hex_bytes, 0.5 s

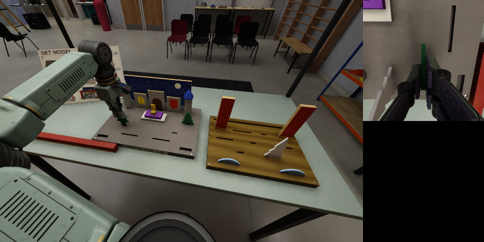R -267 392 461, 0 100 0, -19 0 -98, 5. Base. Camera 467, 0 69 73, 100 0 0

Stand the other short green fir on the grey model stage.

7FD800877800800800FFF800800800
